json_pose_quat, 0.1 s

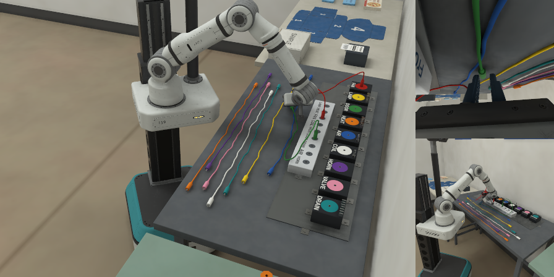R 225 509 25, -72 14 -68, -19 -98 -1, 18. Base. Camera 1651 -252 994, -78 21 -59, 26 96 0
{"arm": {"position": [0.225, 0.509, 0.025], "rotation": [0.041, -0.913, 0.085, 0.398], "gripper": 0.018}, "base": [0.000, 0.000, 0.000]}

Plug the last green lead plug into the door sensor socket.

{"arm": {"position": [0.225, 0.509, 0.023], "rotation": [0.036, -0.913, 0.087, 0.397], "gripper": 0.000}}
